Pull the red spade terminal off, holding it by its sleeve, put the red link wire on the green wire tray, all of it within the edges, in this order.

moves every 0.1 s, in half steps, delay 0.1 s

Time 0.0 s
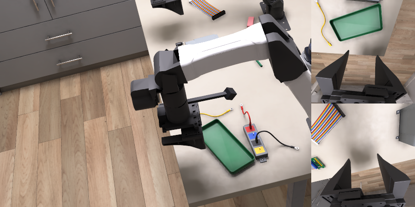C546 R485716568503600500504500400075 L491715420502600500504500400075

hold
L504500502500504500500
L507500505500510500500
L519498510500522500500
L531496519500536500497
L543496526501552502500
L549498530501564502497
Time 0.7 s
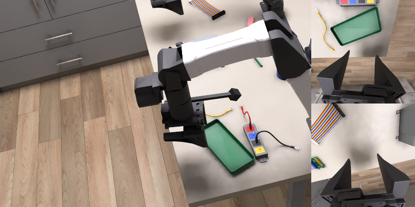C546 R485716568503600500504500400075 L496715423503600500486501401072

L556498533499570503500
L563498533499572503495
L565500534501572502500
L565506534500574500493
L564510535500574500500
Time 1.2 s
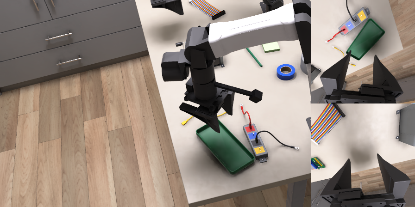C546 R485716568503600500504500400075 L510715431501600500432501426057

L560514533501574502493
L555518528501570502500
L549526525501564502496
L537538520501548502500
L524546514499528503500
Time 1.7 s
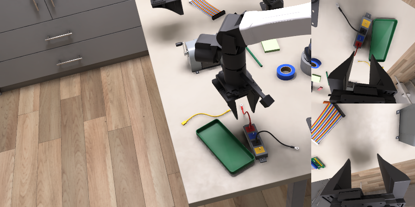C546 R485716568503600500504500400075 L524720438501600500403501476046

L513544511
L506534506500504500500
L501520502
hold
hold
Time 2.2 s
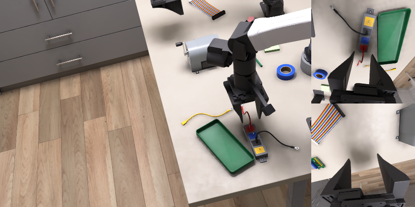C546 R485716568503600500504500400075 L526728440500600500401500484046

hold
L500514500500500500493
L500526500502500499483
L503536501
L503536501502500499493
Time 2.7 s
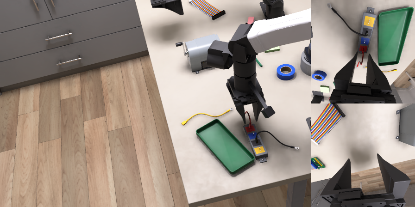C546 R485716568503600500504500400075 L526731440500600501401500484029

L502530499
L501520497
L501512497
hold
hold
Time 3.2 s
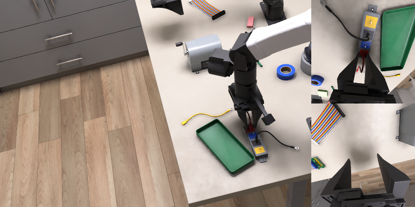C546 R485716568503600500504500400075 L526736440499600501401500484022

hold
L502502499499500498478
hold
L502502499
hold
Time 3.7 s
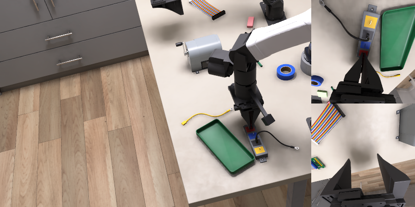C546 R485716568503600500504500400075 L526736440499600501401500484004

L502498499
L503488501
L503476501
L500464500
L500452500
L500440500
L498426501
L498418504
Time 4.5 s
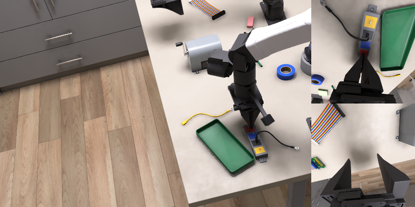C546 R485716568503600500504500400075 L526734440501600501401501485004

L499428503
L512454493
L513468490
L508472493
L502480496
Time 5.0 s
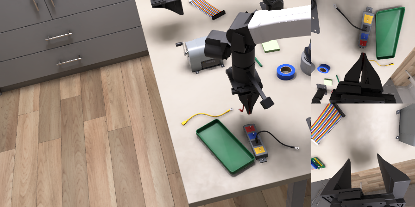C546 R485716568503600500504500400075 L526719441500600502401501484004

L499488498
hold
hold
hold
hold
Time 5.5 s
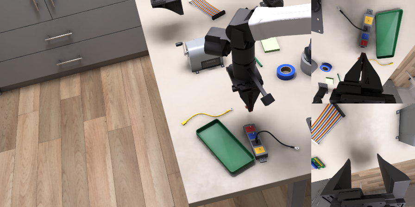C546 R485716568503600500504500400075 L526718441501600502401501485004

hold
L498496497
L494492494499496503500
L489486488499490503500
L480480477498482501500
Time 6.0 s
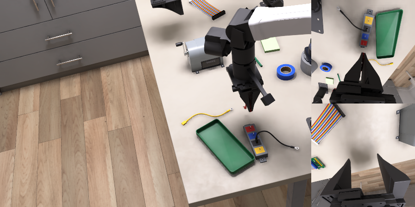C546 R485716568503600500504500400075 L526717440501600502401501483004

L472476463498472501500
L463482452500462500500
L460492442500456500500
L464520437499456498500
L473546441501460495500
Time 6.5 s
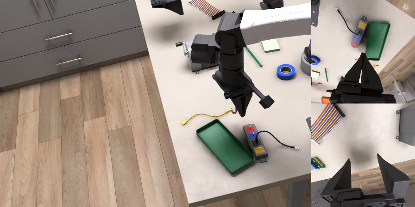C546 R485716568503600500504500400075 L518714430500600502410501456004

L487564457509474483500
L498568471519488469500
L506568483526496460500
L507562489526498460500
L505550493520500470500
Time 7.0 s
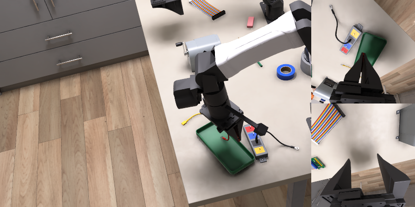C546 R485716568503600500504500400075 L516729421520597514421525444004

L502540496512500481500
L503528498507500492500
L502520499
L502512499
L502508499
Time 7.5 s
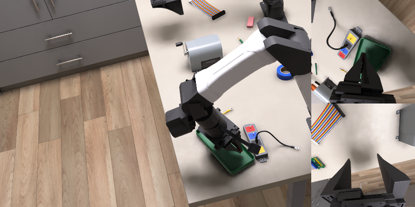C546 R485716568503600500504500400075 L516737421531593521424538447004

hold
hold
L504510502
L506516503
L508516502
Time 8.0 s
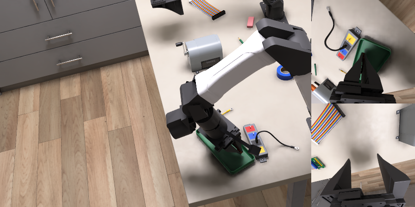C546 R485716568503600500504500400075 L517738421531593521424538447004

L506512503502500499510
L507508505502500499509
L507502505
L505496504
L498490501
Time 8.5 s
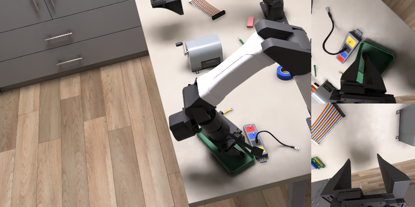C546 R485716568503600500504500400075 L518739421532592522424539447013

L496482500499498503500
L491470500497500506517
L491452496494500510500
L489434493492500514540
L488416491490500515535
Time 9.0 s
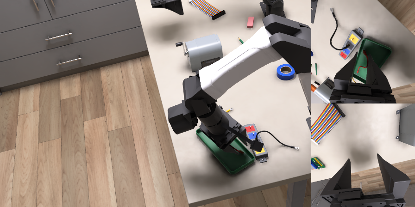C546 R485716568503600500504500400075 L517731421527595519423533446053

L487410494488500516522
L491424496490500515500
L498448497493500511500
L501472497
hold
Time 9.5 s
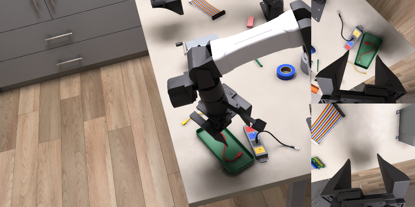C546 R485716568503600500504500400075 L515716419517598512420521444075

hold
hold
hold
hold
hold
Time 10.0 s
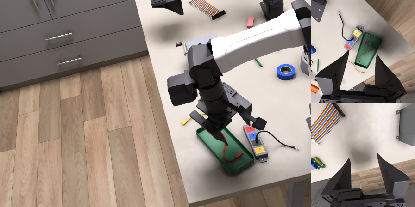C546 R485716568503600500504500400075 L515716419517598513420521444075

hold
hold
hold
hold
hold
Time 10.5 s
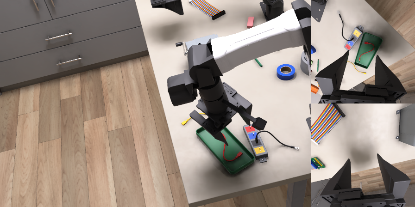C546 R485716568503600500504500400075 L515716419517598513420521444075

done
